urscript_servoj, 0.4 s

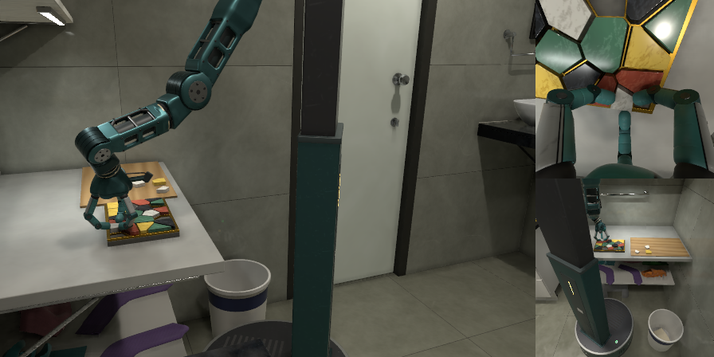R joints -51 29 45 -31 -102 -49, 370 264 27, 0 -3 -100, -20 98 -3, 27, tips 0 -24 137, 19 11 136, -18 10 136. Torso joints 810. Base. Camera -193 1190 470, 18 -94 -29, -98 -19 1
servoj([-0.8879, 0.5062, 0.7822, -0.5464, -1.7746, -0.8597])
rq_move(208)
set_thumb([0.000, -0.024, 0.137])
set_index([0.019, 0.011, 0.136])
set_middle([-0.018, 0.010, 0.136])
set_torso([0.810])
set_base([0.000, 0.000, 0.0000])

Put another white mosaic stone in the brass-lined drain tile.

servoj([-0.8890, 0.5156, 0.7513, -0.5440, -1.7567, -0.8474])
rq_move(204)
set_thumb([0.000, -0.026, 0.137])
set_index([0.020, 0.012, 0.136])
set_middle([-0.019, 0.011, 0.136])
set_base([0.000, 0.000, -0.0003])
